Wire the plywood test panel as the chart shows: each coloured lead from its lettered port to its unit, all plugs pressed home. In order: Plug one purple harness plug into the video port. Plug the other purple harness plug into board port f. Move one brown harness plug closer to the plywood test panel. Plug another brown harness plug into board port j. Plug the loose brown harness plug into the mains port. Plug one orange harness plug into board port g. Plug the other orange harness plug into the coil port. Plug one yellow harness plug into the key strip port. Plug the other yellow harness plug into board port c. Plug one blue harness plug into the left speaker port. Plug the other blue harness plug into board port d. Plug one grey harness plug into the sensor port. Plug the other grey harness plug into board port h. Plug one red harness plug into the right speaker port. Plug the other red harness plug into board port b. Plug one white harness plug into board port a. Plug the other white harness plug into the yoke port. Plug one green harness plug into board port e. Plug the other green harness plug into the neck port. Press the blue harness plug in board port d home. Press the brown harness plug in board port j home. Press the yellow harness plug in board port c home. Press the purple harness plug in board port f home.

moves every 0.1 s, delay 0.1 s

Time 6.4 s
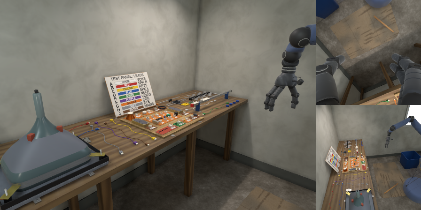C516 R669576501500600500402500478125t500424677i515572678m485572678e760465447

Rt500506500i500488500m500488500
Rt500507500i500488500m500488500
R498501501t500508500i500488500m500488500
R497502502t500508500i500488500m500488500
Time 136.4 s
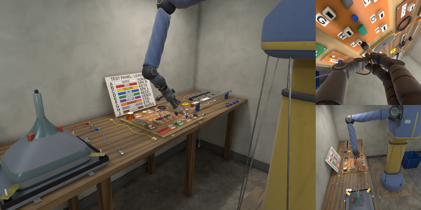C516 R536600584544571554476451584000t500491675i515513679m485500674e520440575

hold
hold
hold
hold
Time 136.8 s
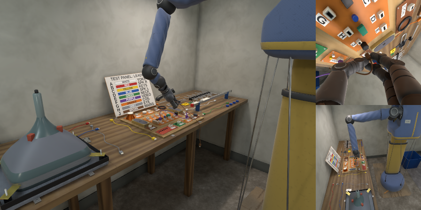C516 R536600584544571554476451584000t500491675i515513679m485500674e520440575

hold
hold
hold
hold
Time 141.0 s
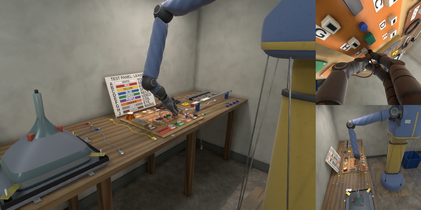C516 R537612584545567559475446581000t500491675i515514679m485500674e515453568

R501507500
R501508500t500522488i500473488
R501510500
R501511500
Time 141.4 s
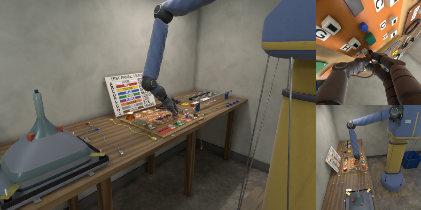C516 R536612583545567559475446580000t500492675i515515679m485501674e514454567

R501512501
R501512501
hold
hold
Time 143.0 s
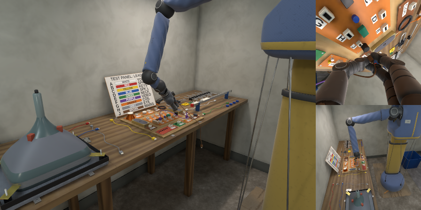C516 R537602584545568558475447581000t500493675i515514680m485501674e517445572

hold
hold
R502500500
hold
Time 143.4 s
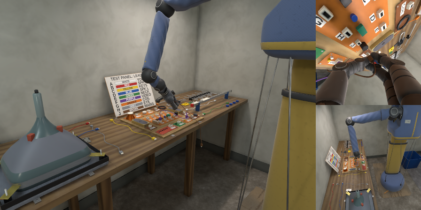C516 R537601584545568558475447581000t500493675i515514680m485501674e517445573

hold
hold
hold
R503494498499501500500
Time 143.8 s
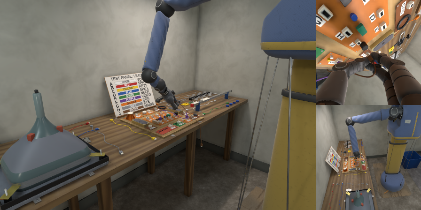C516 R537601584545568558475447581000t500493675i515514680m485501674e517444573

R505487496497501501500
R511478492496501502500
R518472486495501502500
R526469478493502503500
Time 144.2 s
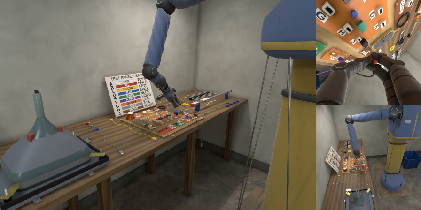C516 R540595581544571555477449583000t500493675i515514680m485501674e521435577

R532469472492503503500
R538473467492503503500
R541477464492503503500
R543479463491503503500
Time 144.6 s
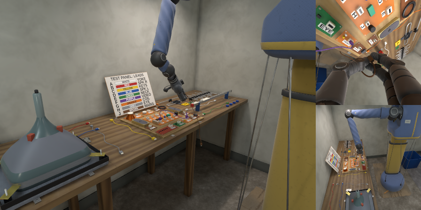C516 R550584571542577547481456588000t500493675i515514680m485501674e527424582

R543479462491503503500e518475512
R542480462491503503500
R538481461491503503500
R527484461491503503500
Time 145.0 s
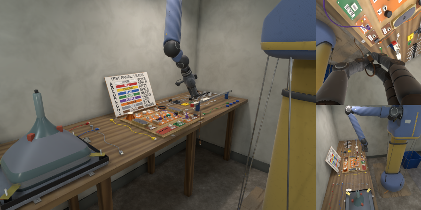C516 R569574553539585535487467594000t500493675i515514680m485501674e534413587

R512487460491503503500
R494492459491503503500
R479496457491503503500
R467499457492503503500e502504502
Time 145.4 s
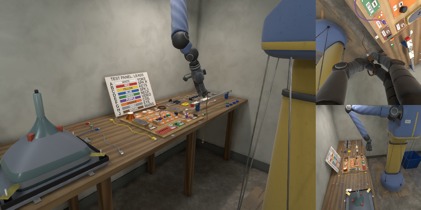C516 R571569536535591523491478597000t500493675i515514680m485501674e535411587

R462500457492502503500
R460500456491502503500
R461500457491503504500
R460500457491503504500
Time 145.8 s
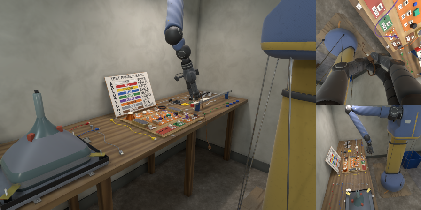C516 R555569518532594511495489599000t500493675i515514680m485501674e533415586

R461501457491502504500
R461501457492502504500
R461500457492503504500
R461500457491503504500
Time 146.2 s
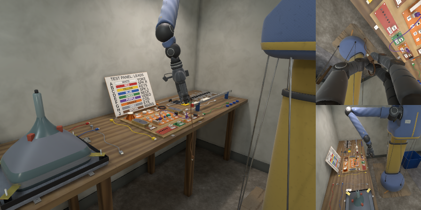C516 R538569500527596500499501600000t500493675i515514680m485501674e528421583

R461500458491502504500
R462501461492502504500
R461503466493502504500
R461508481494502503500
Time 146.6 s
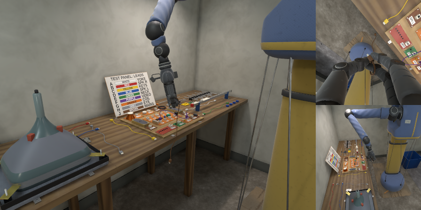C516 R521569483522597488502512599000t500493675i515514680m485501674e523426579

R461512497495501503500
R462517515497501502500
R462521528
R462524535
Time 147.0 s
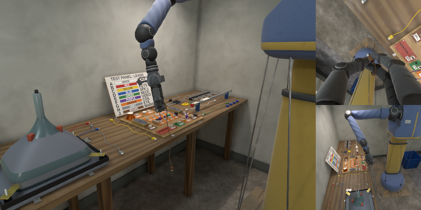C516 R505574482520596482503517598000t500493675i515514680m485501674e522428578

R461525537
R461525537
R462525538
R462524538500500501500
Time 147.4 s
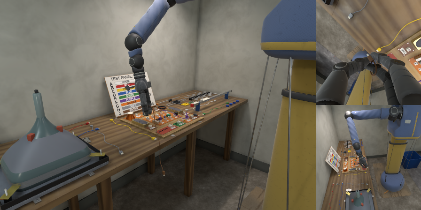C516 R489584497520596482503518598000t500493675i515514680m485501674e521429578

R461524538
R461524537
R463525536
R465527534e486518485
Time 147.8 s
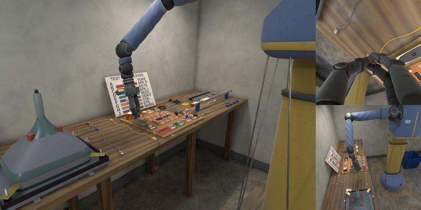C516 R470596515520596481503519598000t500493675i515514680m485501674e517436574

R469529530e484522482
R469532528
R474535525
R482531518
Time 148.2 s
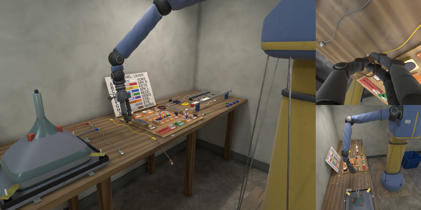C516 R458606526520596481503519598000t500493675i515514680m485501674e513442569

R486527514
R491519510
R495512506
R498505503
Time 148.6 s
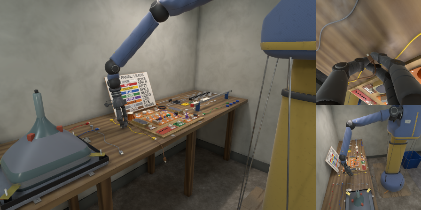C516 R451618533520596481503519598000t500493675i515514680m485501674e509452562

R500502501
hold
hold
hold
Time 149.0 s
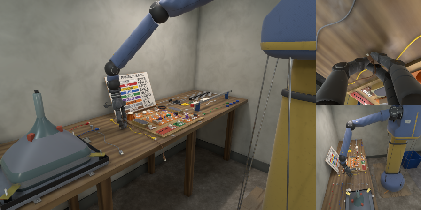C516 R451619533519596482503518598000t500493675i515514680m485501674e509453561

hold
hold
Rt500520489i500475488m500491495
Rt500506495i500487493m500502500
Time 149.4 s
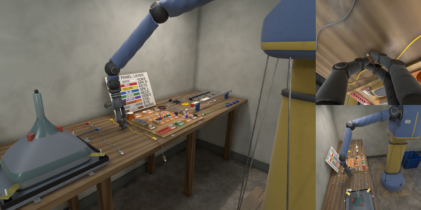C516 R451619533519596482503518598000t500493675i515514680m485501674e509453561

Rt500489500i500503497m500517503
Rt500483502i500510498m500523504
Rt500482503i500511500
Rt500489502i500509501
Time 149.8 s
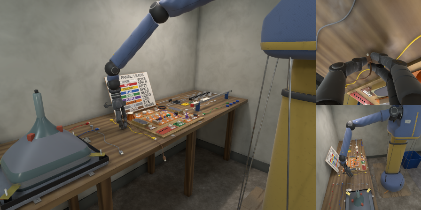C516 R451619533519596482503518598015t500480676i515519677m485518677e509453561

Rt500497500i500503500
hold
Rt500501500
hold
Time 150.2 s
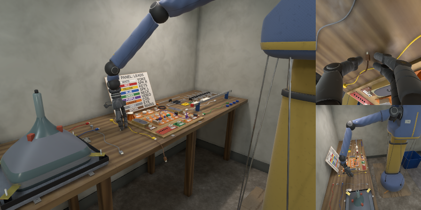C516 R451619533519596482503518598027t500474676i515524678m485524678e509453561

hold
hold
hold
hold
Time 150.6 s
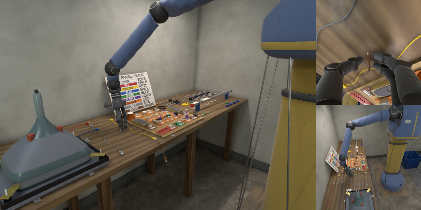C516 R451619533519596482503518598027t500474677i515524678m485524678e509453561

hold
R500495501
R499489502
R498479503
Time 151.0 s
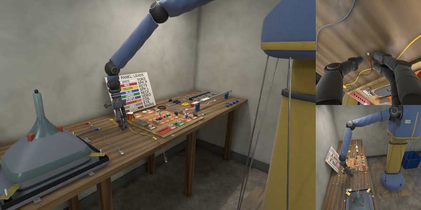C516 R450618534519596482503518598027t500474677i515524678m485524678e509451562

R498470503t500497500i500503500m500503500
R500461502500502500500
R502457499501505500500t500497500i500503500m500503500
R508461494503511499500
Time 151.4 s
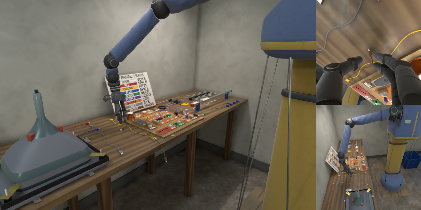C516 R449605535518597482505518598032t500472677i515527678m485527678e513442569

R514469489505518499500
R519480484506525499500
R523487481506530499500
R525491479506533500500
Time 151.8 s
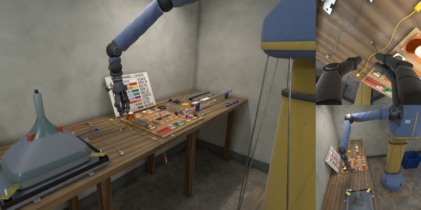C516 R455593530514598485533510594034t500471677i515528678m485528678e519433575

R526492479506534500500
R526492479506534500500
R526492479505534501500
R526492479504534502500
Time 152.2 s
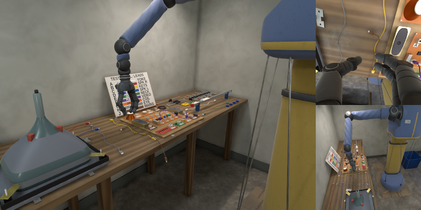C516 R465590521507599489573503568034t500471677i515528678m485528678e522428579

R526492479504534502500
R525492479503535502500
R525493479503535502500
R526493478502534503500
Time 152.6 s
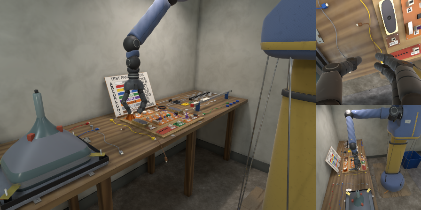C516 R473587513500600492595502530034t500471677i515528678m485528678e524425580

R526492478501534503500
R526492479500534503500
R525493479500534504500
R525497479500534504500
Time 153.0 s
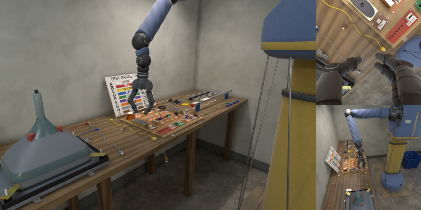C516 R485583504492600497597507475034t500471677i515528678m485528678e524425580

R525501479499534504500
R524507480498534505500
R524511481498534505500
R524515481497534506500
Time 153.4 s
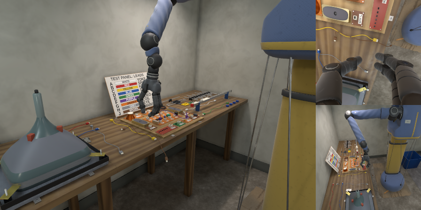C516 R494584495485599501573512432034t500471677i515528678m485528678e521431577

R523516481497534506500
R523517482496534507500e485523483
R523517481495533507500e485523482
R524518480494536508500
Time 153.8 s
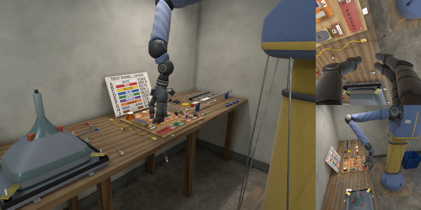C516 R502590488478597506534513407034t500471677i515528678m485528678e515441571

R526519480494535508500
R523517482494533508500
R523518482493533508500
R521520483493530508500
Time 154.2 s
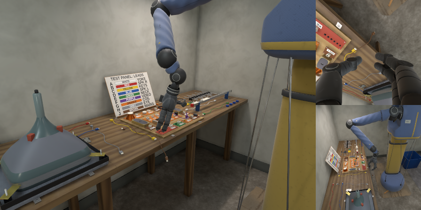C516 R512598480471595510483505402034t500471677i515528678m485528678e509455560

R519522486494526508500
R513524489496520506500
R509524494497514504500
R504520498
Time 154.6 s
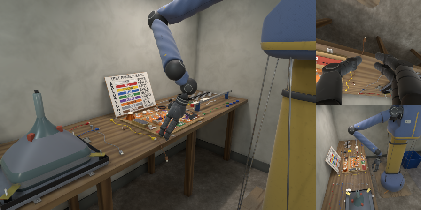C516 R518607475466593514451495413034t500471677i515528678m485528678e506469552

R502514500499502501500e500501499
R500507500
R500502499500500500500
hold
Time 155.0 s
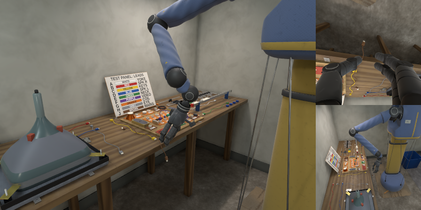C516 R518613475465593514447493415034t500471677i515528678m485528678e506471550

hold
R505504499500500498500
R509509499499499496500
R515515499499498493500
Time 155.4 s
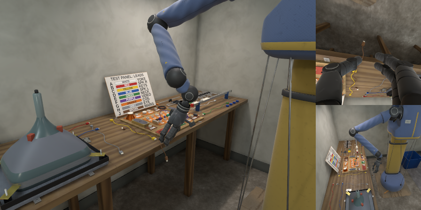C516 R519614475467593514447494415034t500471677i515528678m485528678e506471550

R517521501498498489500
R514524507497498486500
R507524515497497484500
R497522522496497484500
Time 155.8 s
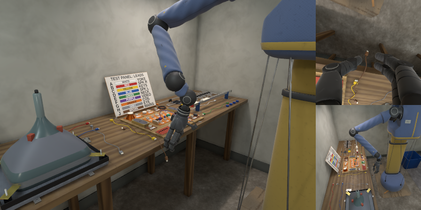C516 R525622477482598511449500414034t500471677i515528678m485528678e507470553

R488520524496498486500
R484518520497498490500
R485516511498499494500
R489512504499499497500
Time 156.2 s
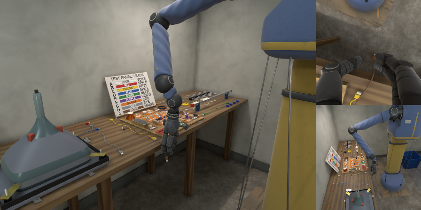C516 R521631485499600506453505412034t500471677i515528678m485528678e509467556

R493508500
R498504498500500500500
R500502499
hold
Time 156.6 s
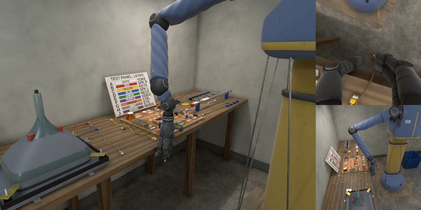C516 R518634485500600506453505412034t500471677i515528678m485528678e508468555

hold
hold
hold
hold
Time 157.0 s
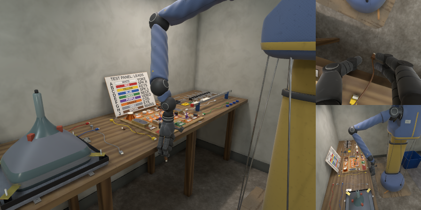C516 R518634485500600506453505412034t500471677i515528678m485528678e508468555

hold
hold
hold
R500503500t500505500i500496500m500495500
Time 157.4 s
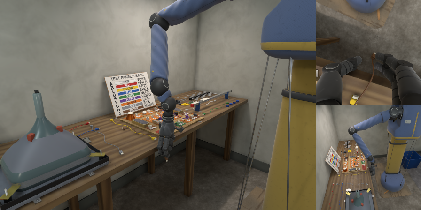C516 R518634485500600506453505412034t500471677i515528678m485528678e508468555

R498506499501499501500
R496510498501497503500t500505500i500496500e497506492
R494513497502496503500i500499500m500499500
R493515496501497503500t500505498i500496499m500496499
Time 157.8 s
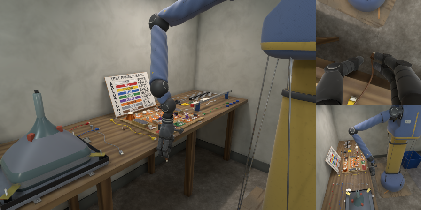C516 R517637484498600507456505410025t500476677i515524678m485523678e507470552

R495514497501498502500t500502500i500499500m500499500
R498510498t500505498i500496499m500496499
R499506498t500497501i500500501m500501501
R500503499
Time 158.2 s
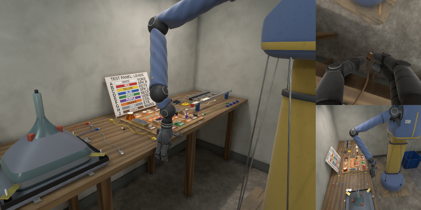C516 R514642483496600508458506410018t500480675i515521677m485521677e507474550

Rt500495502
R501501500
Rt500504500i500495500m500494500
Rt500506500
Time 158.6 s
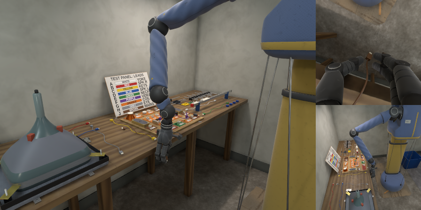C516 R514642483496600508458506410024t500476677i515522678m485522678e507474549

Rt500506500i500494500m500494500
Rt500506500i500494500m500494500
Rt500506500i500494500m500494500
Rt500506500i500494500m500494500
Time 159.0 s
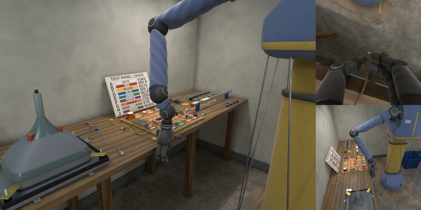C516 R514643483496600508458505410009t500483677i515515678m485514679e507474549

Rt500506500i500494500m500494500
Rt500506500i500494500m500495500
Rt500505498i500496498m500496498
Rt500509496i500493497m500492497
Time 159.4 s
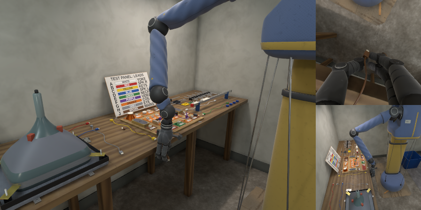C516 R514643483496600508458505409000t500491677i515508679m485508679e507474549

Rt500509496i500493497m500492497
Rt500511496i500492497m500491497
Rt500510496
hold
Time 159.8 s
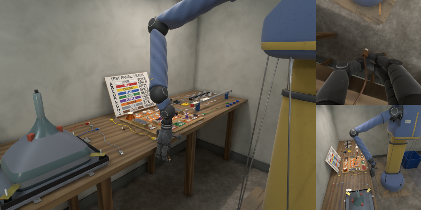C516 R514643483496600508458505409000t500494676i515505677m485505678e507474549

Ri500492497
hold
hold
Rm500492496
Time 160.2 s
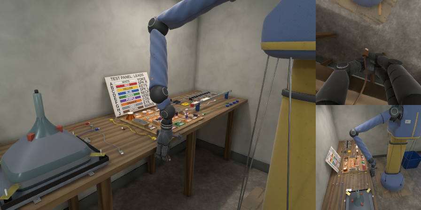C516 R514643483496600508458505409000t500494676i515505677m485505678e507474549

hold
hold
R500500500
hold
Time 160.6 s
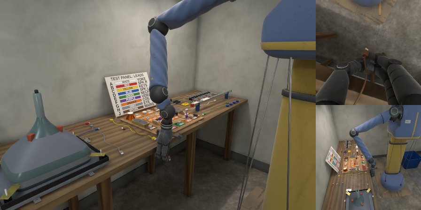C516 R514643483496600508458505409000t500494676i515505677m485505677e507474549

hold
hold
hold
hold
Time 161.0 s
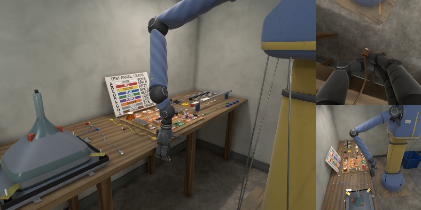C516 R514642483496600508458505409000t500494676i515505677m485505677e507474549

hold
hold
hold
hold
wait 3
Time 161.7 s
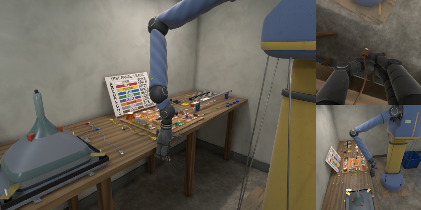C516 R514642483496600508458505409000t500494676i515505677m485505677e507474549

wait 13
Rt500508496i500494497m500493497
Rt500498498i500503499m500502499
Rt500486501i500514501m500514501
Rt500481501i500516501m500520501
Rt500483501i500516501
